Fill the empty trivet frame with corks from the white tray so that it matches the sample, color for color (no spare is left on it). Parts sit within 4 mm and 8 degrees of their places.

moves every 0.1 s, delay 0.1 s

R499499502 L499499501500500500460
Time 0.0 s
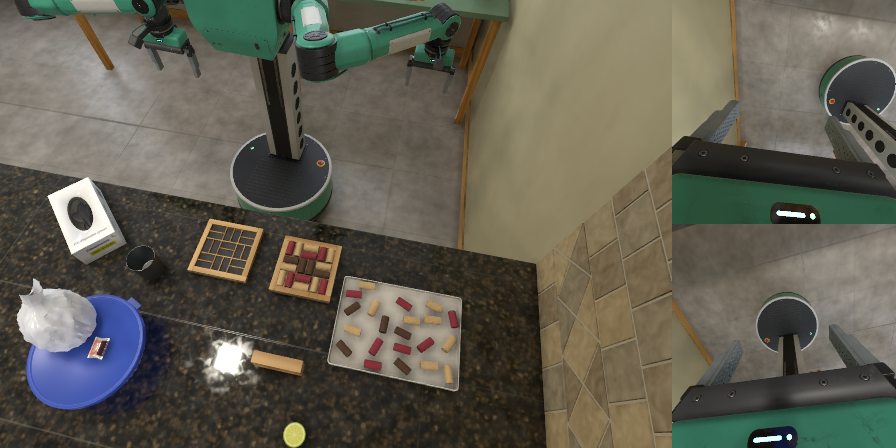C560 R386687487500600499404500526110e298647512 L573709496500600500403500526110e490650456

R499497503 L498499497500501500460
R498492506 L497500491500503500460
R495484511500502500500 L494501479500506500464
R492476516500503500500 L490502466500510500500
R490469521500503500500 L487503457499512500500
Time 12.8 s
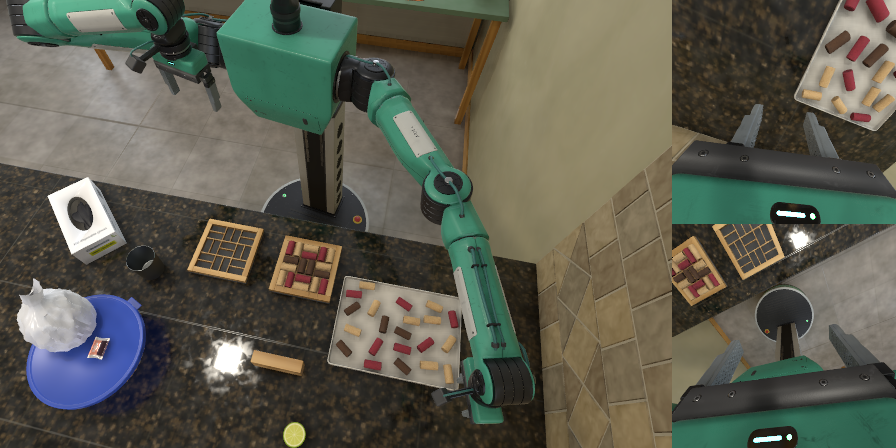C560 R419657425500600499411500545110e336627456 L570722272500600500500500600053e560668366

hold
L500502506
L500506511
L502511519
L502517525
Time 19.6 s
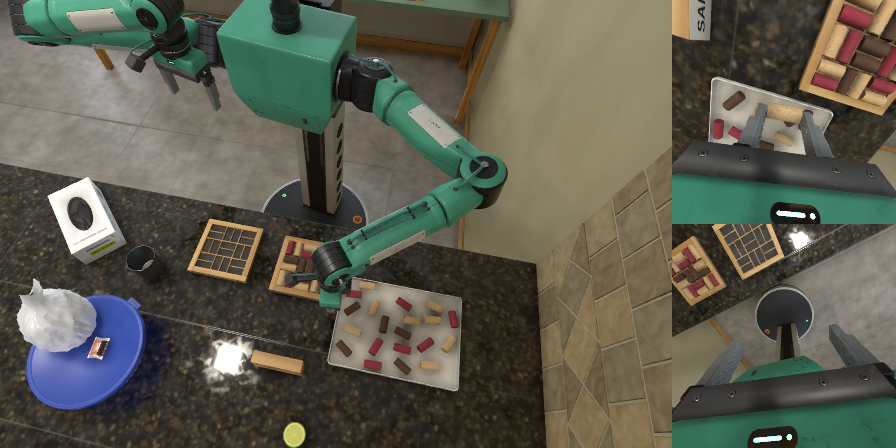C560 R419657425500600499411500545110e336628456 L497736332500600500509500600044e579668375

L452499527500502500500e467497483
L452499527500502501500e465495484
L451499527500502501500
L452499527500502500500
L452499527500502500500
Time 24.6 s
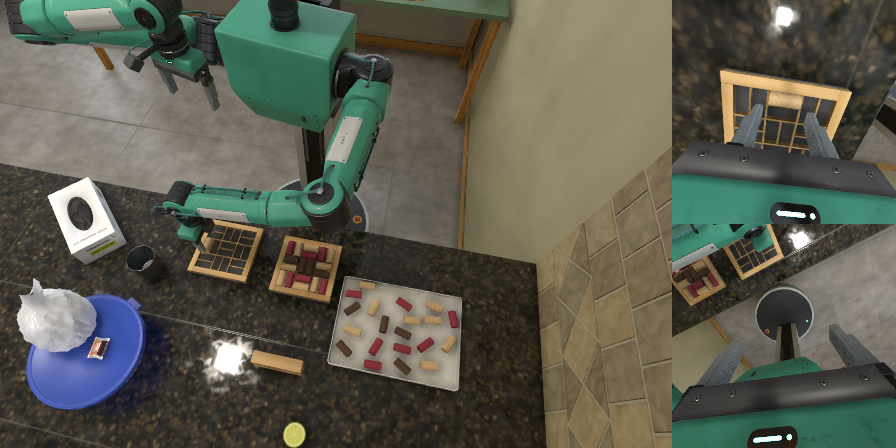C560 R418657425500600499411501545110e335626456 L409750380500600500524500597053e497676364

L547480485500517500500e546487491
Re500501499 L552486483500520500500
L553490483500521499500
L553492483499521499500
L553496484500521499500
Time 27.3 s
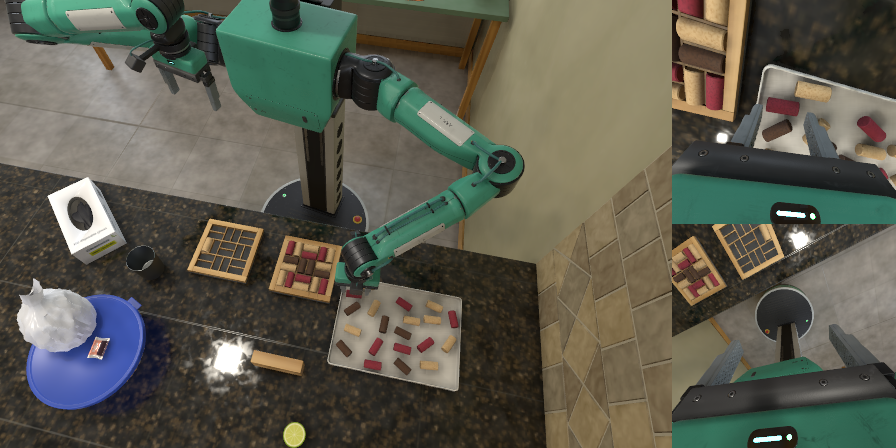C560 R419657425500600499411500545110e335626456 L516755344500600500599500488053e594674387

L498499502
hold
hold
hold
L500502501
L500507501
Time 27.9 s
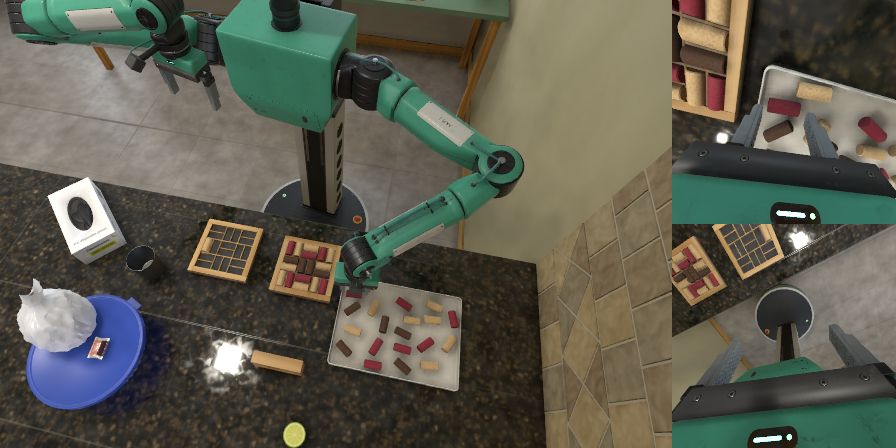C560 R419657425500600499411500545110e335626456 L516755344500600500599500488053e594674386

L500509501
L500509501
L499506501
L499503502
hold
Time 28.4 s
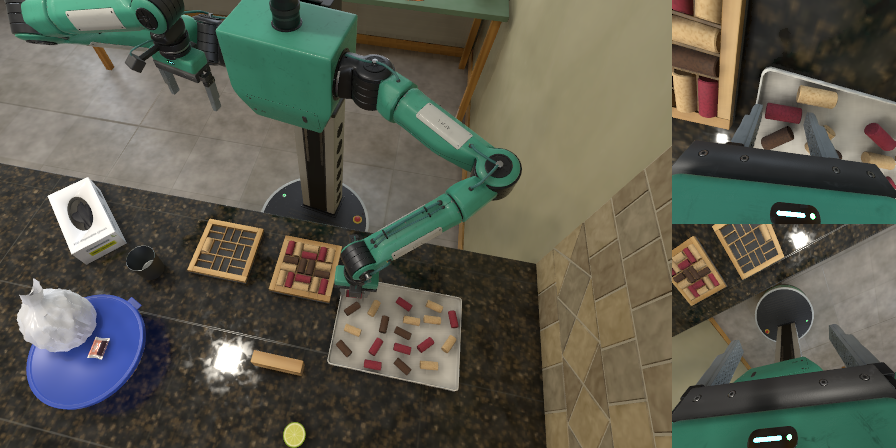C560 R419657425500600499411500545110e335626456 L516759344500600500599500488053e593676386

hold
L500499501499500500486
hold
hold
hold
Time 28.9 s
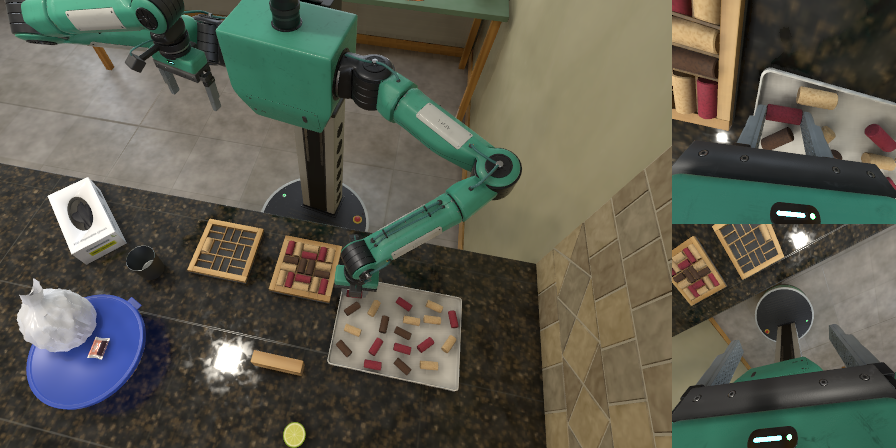C560 R419657425500600499411500545110e335626456 L516760344500600500599500488044e594676386

hold
L500499501500500500494
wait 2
L499492501500500500506
L498484502e500493499
L495474503500499500500e499490500
L489467505500497500500e498490498
L475467510500491500500e489491490
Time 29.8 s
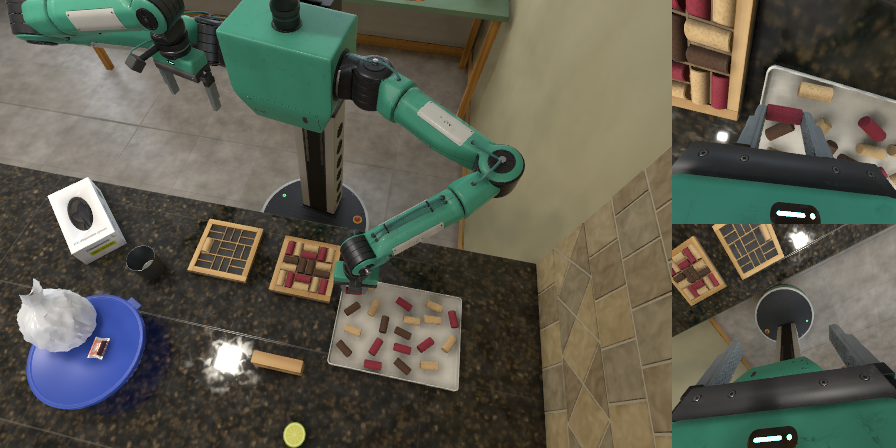C560 R419657425500600499411500545110e335627456 L514752344500600499599500489044e594673386

L461472515501485500500e478491481
L452480518501481500500e468492475
L449487518500479501500e466493475
L449491518500478501500e462496475
L449492519501478501500e457497475
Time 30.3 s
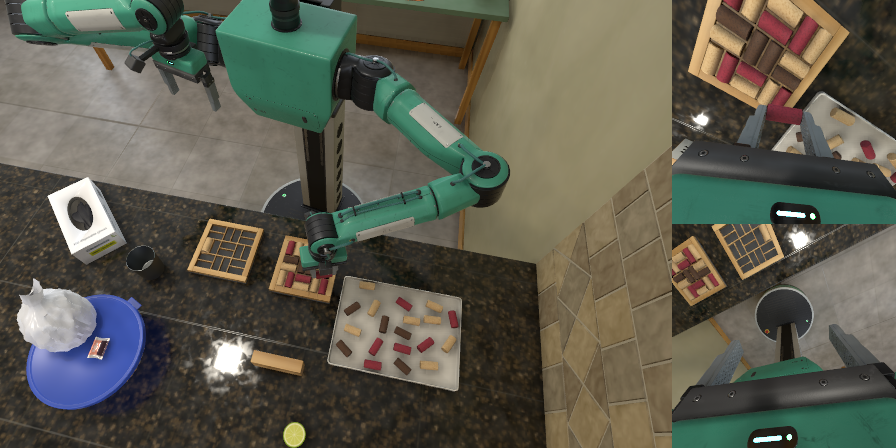C560 R419657425500600499411500545110e335627456 L494741351500600500598500517044e582669377

L449495520501478501500e456498477
L448497520500478501500e454497479
L448498519500478500500
L448498518500478500500
L449500519500478501500
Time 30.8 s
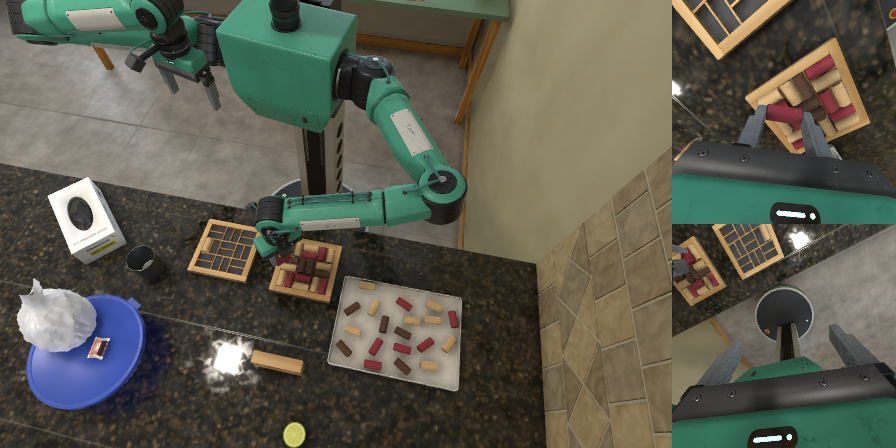C560 R419657425500600499411500545110e336627456 L463739362501600500580500560044e557667365

L449500519500478501500e448500490
L450501519500478501500e447499493
L450502519500478501500
L449503519500478501500
L450505518500479501500
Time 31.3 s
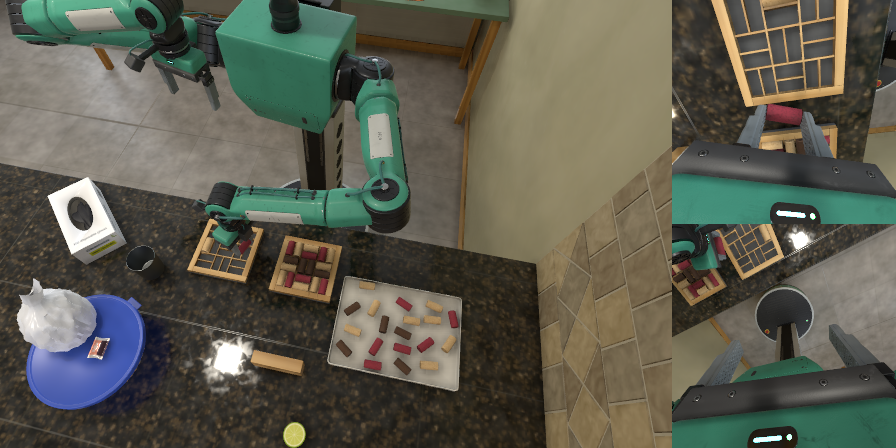C560 R419657425500600499411500545110e336627456 L435740372501600500549500587044e528667360

L453508517500481501500e452508504
L458512516500484501500e457507506
L469516512500490501500
L480518508500495501500
L491515504
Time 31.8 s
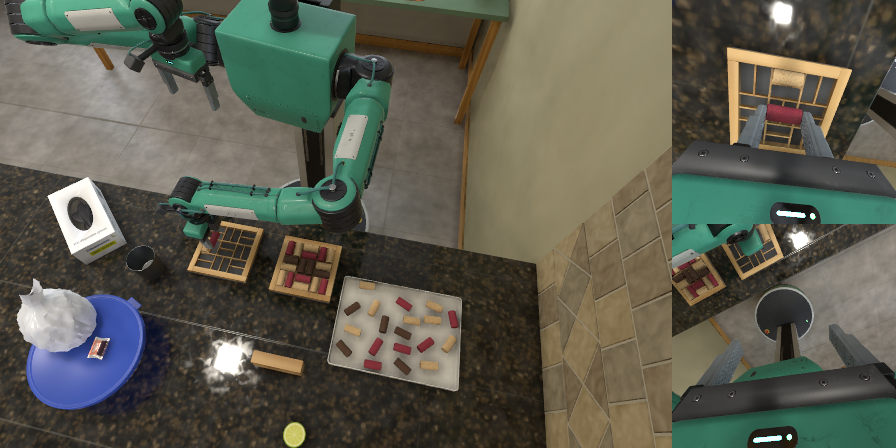C560 R418657425500600499411500545110e335627456 L413747379501600500522500598044e503672363

L499510501
hold
L502500501
L501499501
hold
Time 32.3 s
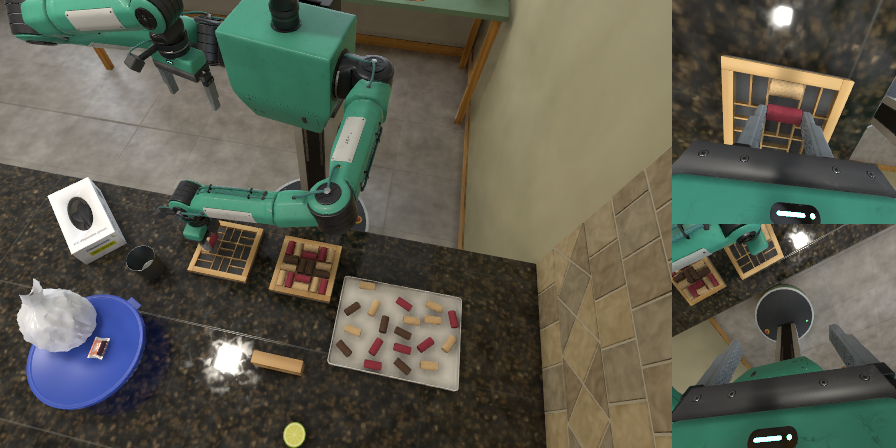C560 R419657425500600499411500545110e335627456 L411751380500600500521500598044e501675363

hold
hold
L502499500
L503499500
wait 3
L501504501
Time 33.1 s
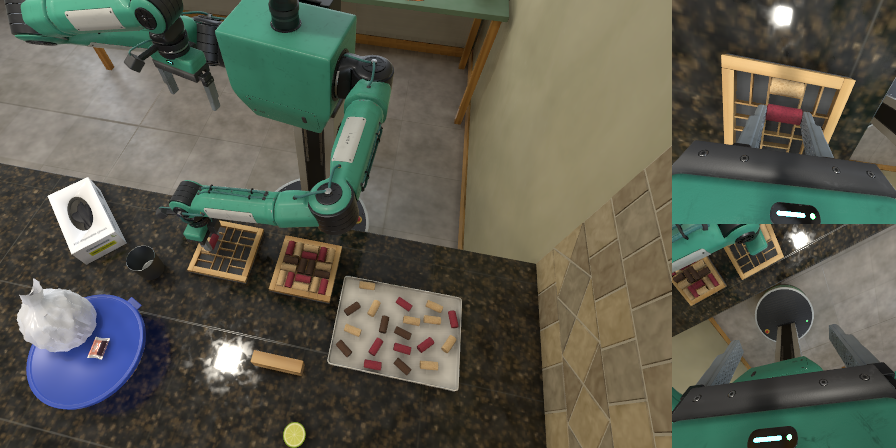C560 R419657425500600499411500545110e335627456 L412751380500600500521500598044e501675363

L500508501
L500510500
L501510500
L502509501
L502508501
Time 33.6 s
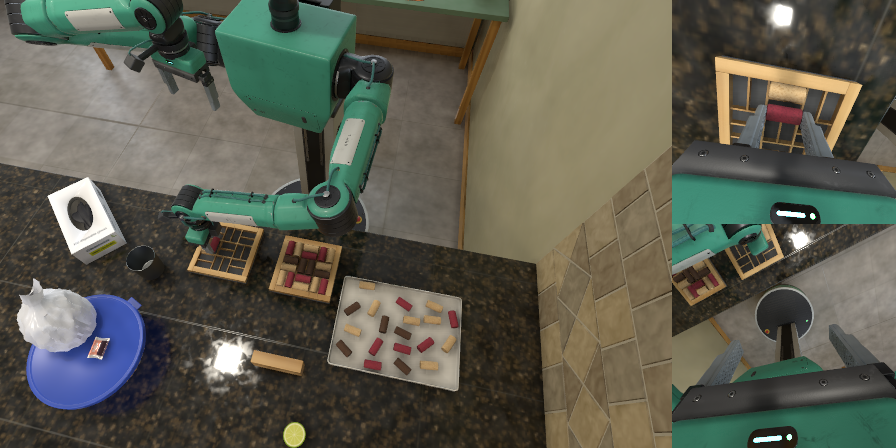C560 R419657425500600499411500545110e335627456 L412756380500600500521500598044e500678363

L501505500
L501503500500500500510
L501501501500500500509
hold
hold
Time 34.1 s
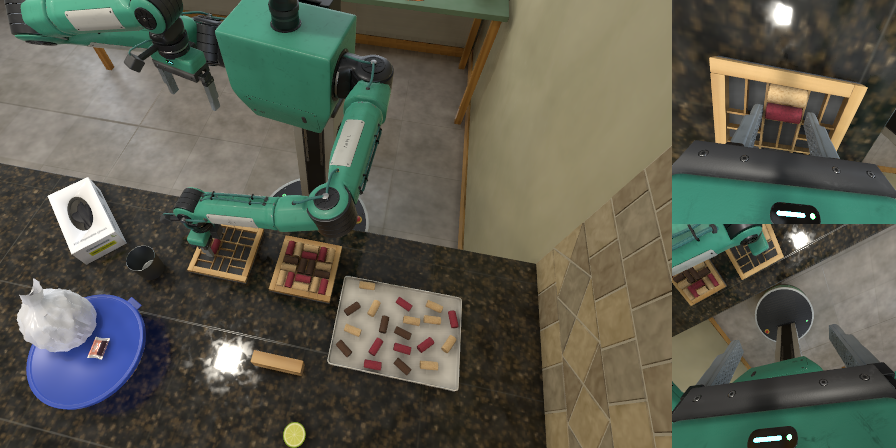C560 R419657425500600499411500545110e335627456 L412758380500600500521500598053e500679363

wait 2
L501492500
L503485499
Re500502498 L511478494500498500500e511486497
L521475487500496500500e522483494
L533478478500491500500e535487493
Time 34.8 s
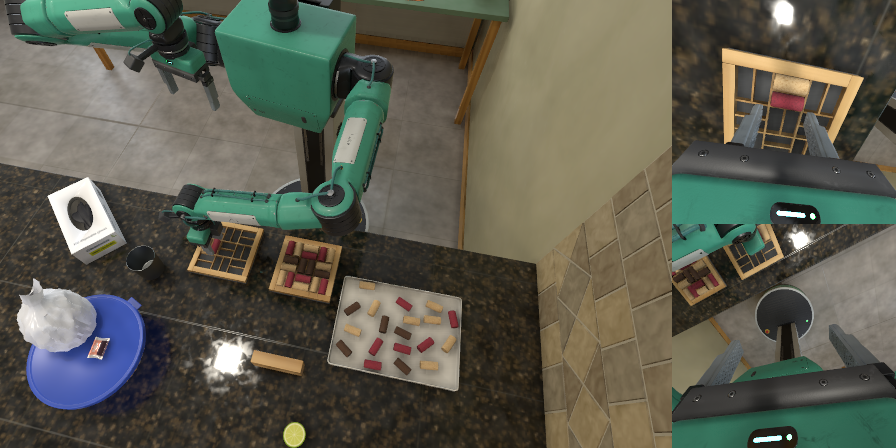C560 R418657425500600499411501545110e335627456 L414751378500600500519500598053e503676363

Re499500500 L541483472500486500500e543491494
L545488469500483501500e546493496
Re500503499 L546492469500481500500e546495498
L545493469501481500500e544497500
L544494468500481500500e542497502
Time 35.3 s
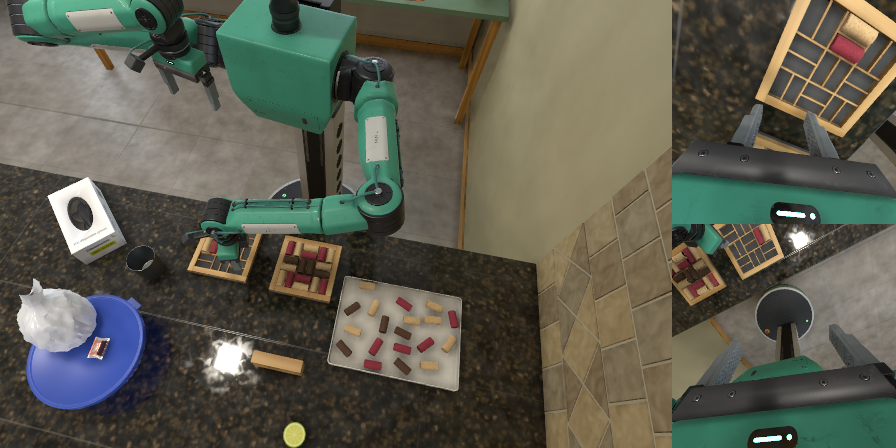C560 R419656425500600499411500545110e336627456 L437744361500600500490500599053e526670360

L545498469500480500500e540500504
L545496469500480500500e540498506
L546497469500481500500e536499507
L546498468500481500500
L545499468500481500500
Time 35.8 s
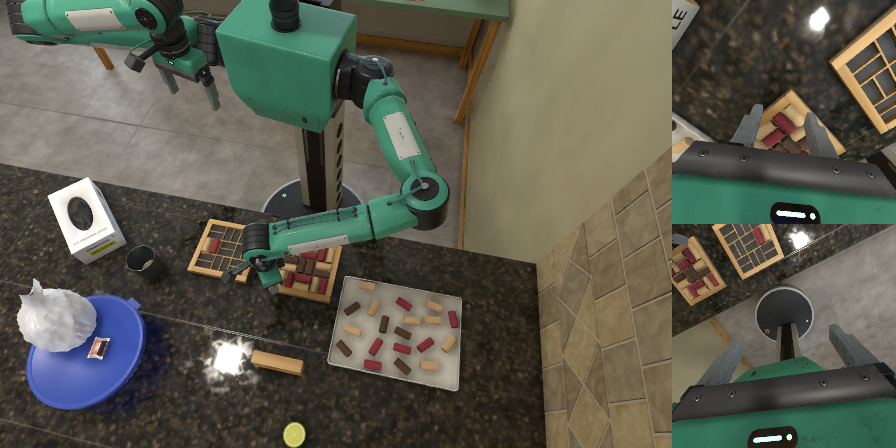C560 R419657425500600499411500545110e335627456 L461742343499600500454500589053e549669363

L545500469500481500500
L545500469500481500500e525500509
L544499469500481500500
L544499469500481500500
L545501469500481500500
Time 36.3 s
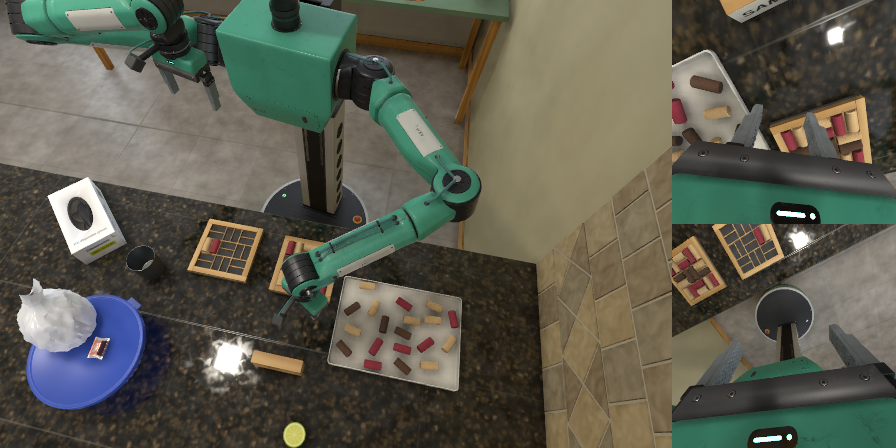C560 R419657425500600499411500545110e335627456 L486743326499600500425499566053e566669368

L545502469500480500500e513502506
L544502469499480500500e510500505
L544502469499481500500
L544504470500482499500
L541507471500484499500
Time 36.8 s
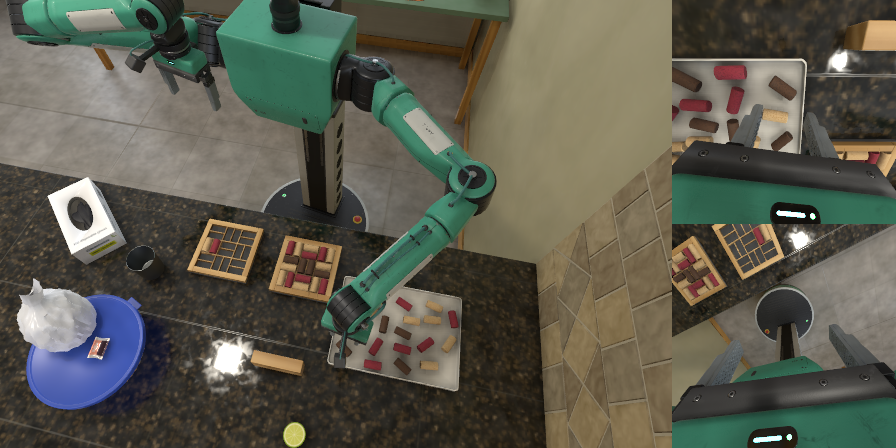C560 R419657425500600499411500545110e336627456 L511745308499600500406499535053e575671373

L538511473499487500500
L529514480499492500500e497506498
L520516487
L509513494499499500500
L502510499
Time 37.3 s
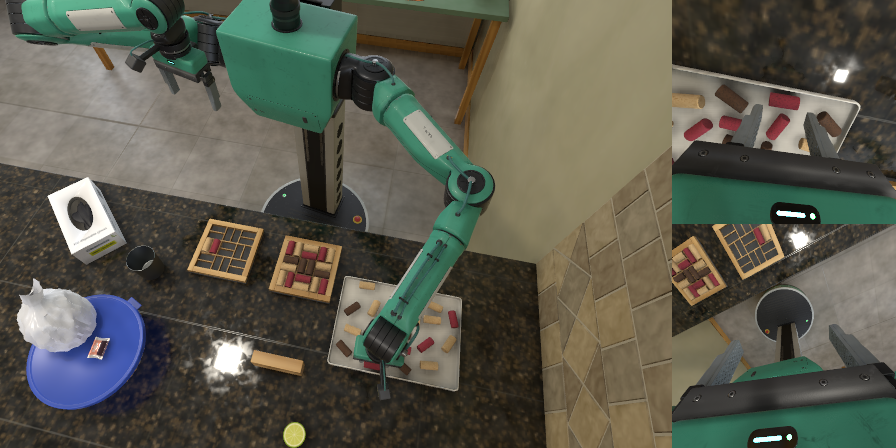C560 R419657425500600499411500545110e335627456 L526751296500600500402500519053e576674373

hold
L499500502
hold
hold
hold
hold
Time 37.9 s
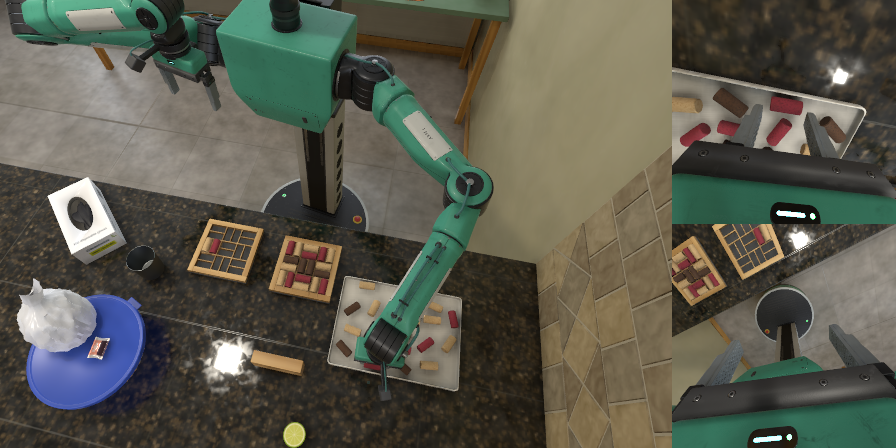C560 R419657425500600499411500545110e335627456 L527755296500600500402500518053e575676373

L498498501
L498498502
L498498502
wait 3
L499502500
L499507500500501500500
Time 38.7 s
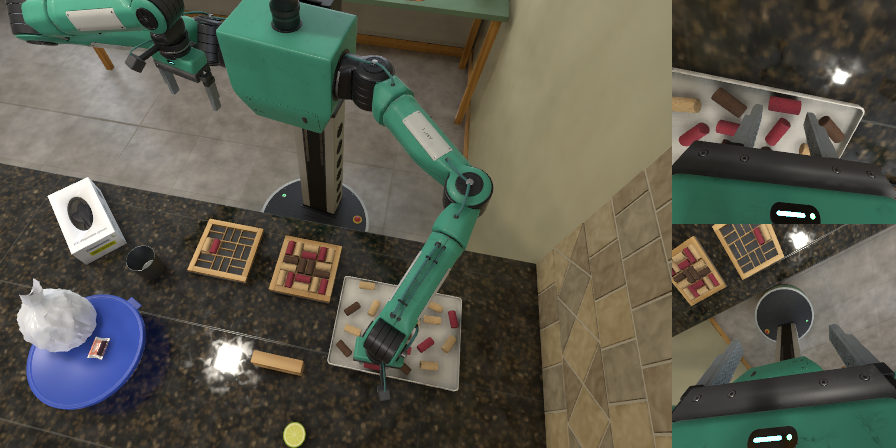C560 R419657425500600499411500545110e335627456 L526754296500600500402500518053e575676373

L499510500
L499509501
L499506501
L499503501
L499501502
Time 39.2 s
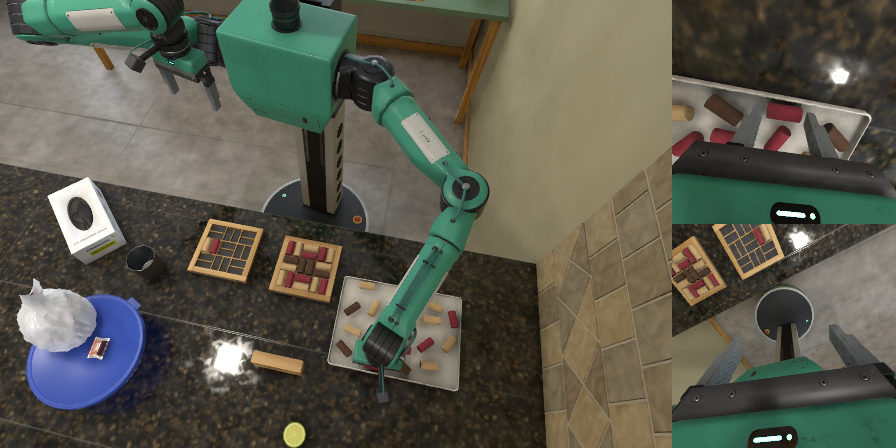C560 R419657425500600499411500545110e335627456 L526759295500600500402500519053e574678372

hold
hold
L500498501500500499486
hold
L499498501500500500500
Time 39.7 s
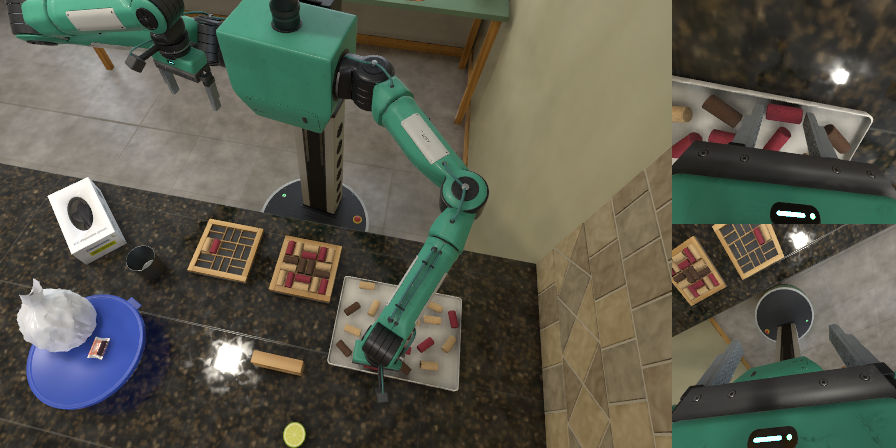C560 R419657425500600499411500545110e335627456 L526760295500600500402500519051e574678372

hold
L499499502500500500494
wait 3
L500492501500500500506
L499483502
L496473505500501500500e501487500
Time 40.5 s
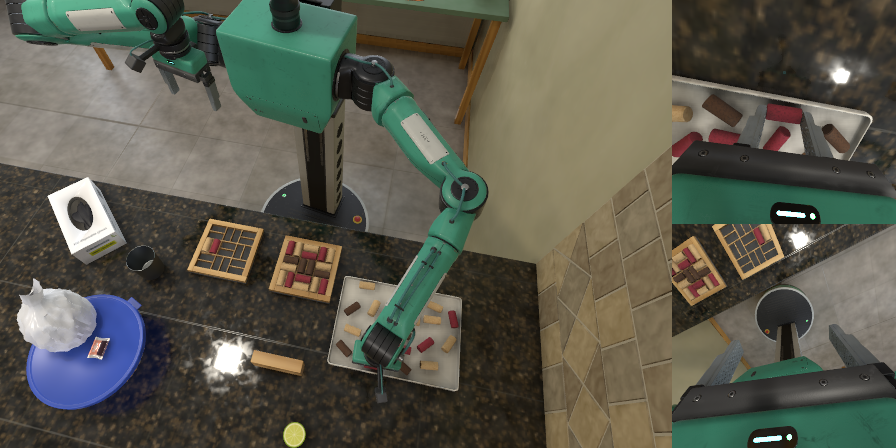C560 R419657425500600499411500545110e335627456 L526759295500600500402500519044e574678372

L490466510500503500500
L478467519500508500500
L467473529500514500500
L460480534500518500500
L458486535500521499500e494492497
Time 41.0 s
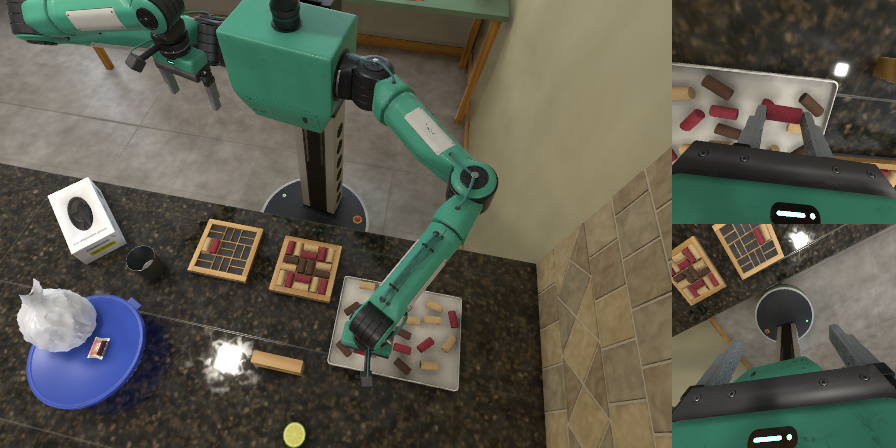C560 R419657425500600499411500545110e335627456 L517744303500600500405500531044e577671373

L457490535500522499500e489493494
L457493536501521500500e487497493
L457496537501521500500e486498493
L457496537500522500500e482497491
L457497537500521500500e479498490
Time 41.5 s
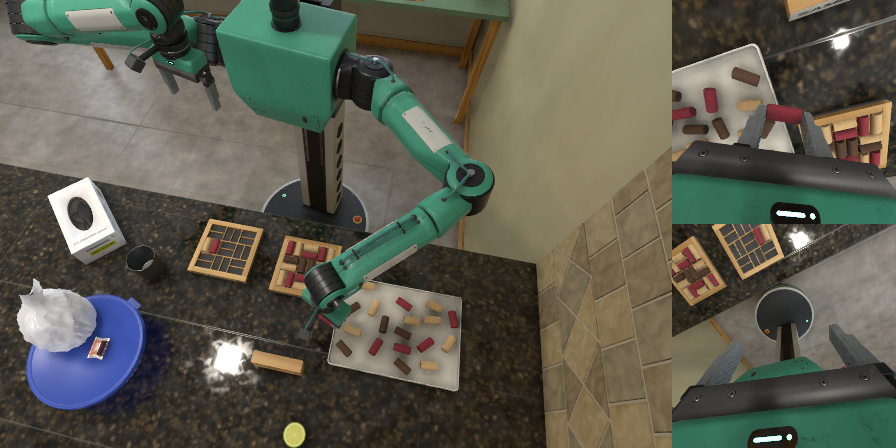C560 R419657425500600499411500545110e335627456 L494739322500600500425500566044e572668371

L457498537500521500500e476500489
L457499537500522500500e474500489
L457499536500521500500e471498489
L457500536500521500500
L457501536500522500500
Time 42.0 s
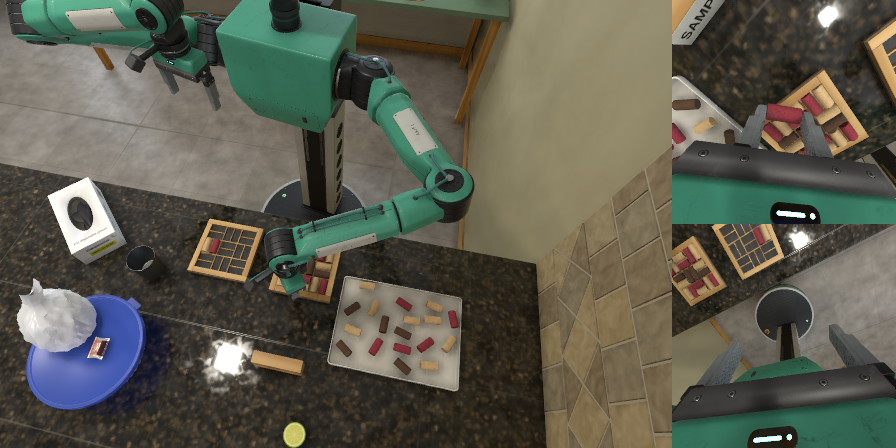C560 R419657425500600499411500545110e335627456 L471738341500600499457501590044e559667366

L458502536500521500500
L458503537500521500500e459502491
L458504537500521500500e458500493
L458505536500521500500
L460508534500519500500
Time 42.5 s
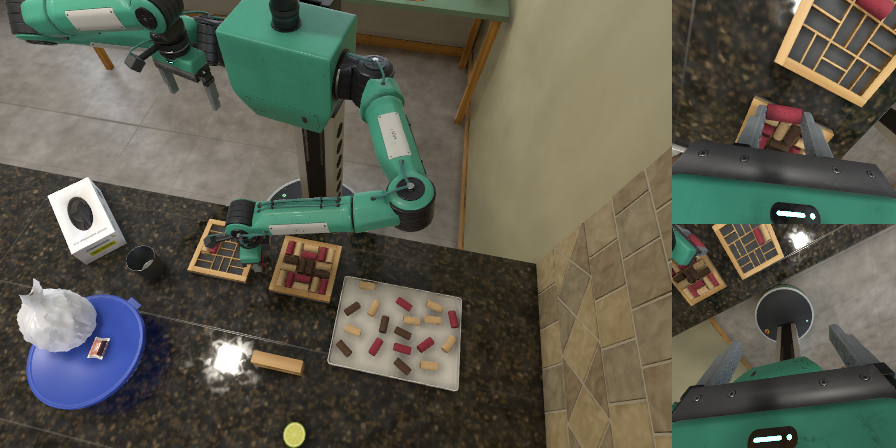C560 R419657425500600499411500545110e336627456 L448740361500600499497501600044e539667361

L464510531500515500500
L473515524500509500500
L482517516500504501500
L491515508500502501500e488509500
L498511503e494504500
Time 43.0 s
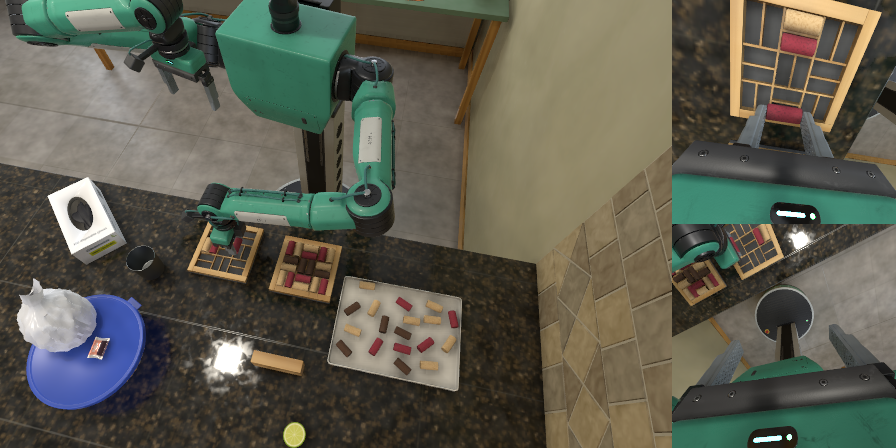C560 R419657425500600499411500545110e336627456 L430747375500600500521500598044e520673360

L501505501
hold
hold
hold
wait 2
L502500500
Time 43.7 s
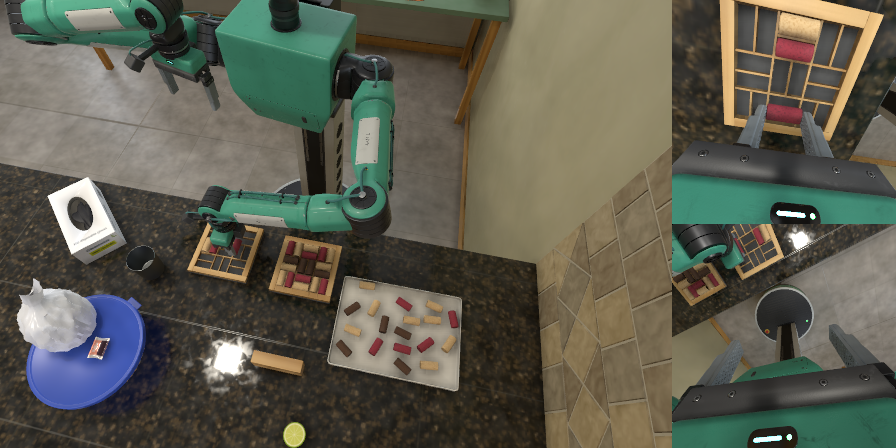C560 R419657425500600499411500545110e335627456 L430750376500600500522500598044e519673360

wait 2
L501499501
hold
L501500501
L501503501
L501507501
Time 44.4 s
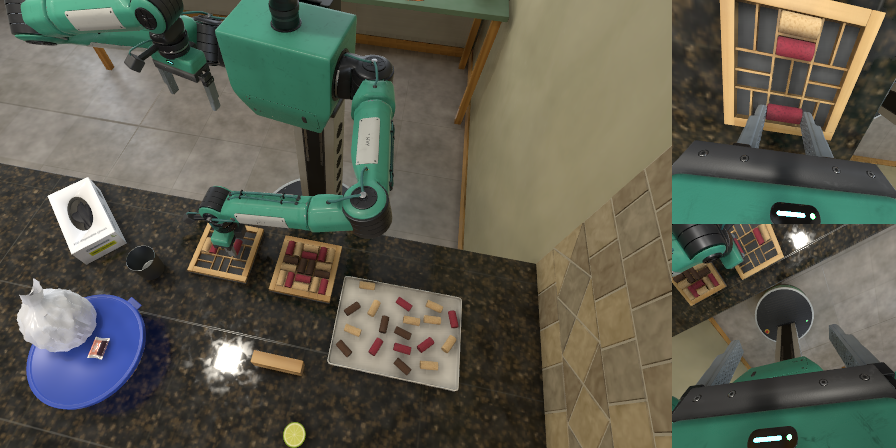C560 R419657425500600499411500545110e335627456 L430751376500600500522500598044e519674360

L500509501
L500510501
L501509501
L501508501
L501505501
